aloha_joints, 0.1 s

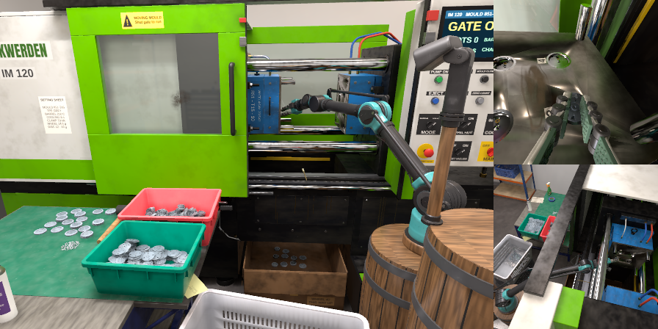R joints -28 53 90 23 22 -99, 1150 511 438, 74 57 -35, -43 0 -90, 16. Camera -918 583 756, 95 8 -31, 8 -100 -1
[-0.497, 0.930, 1.562, 0.396, 0.388, -1.734, 0.14]

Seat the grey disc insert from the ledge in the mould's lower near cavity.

[-0.497, 0.929, 1.564, 0.416, 0.387, -1.751, 0.14]
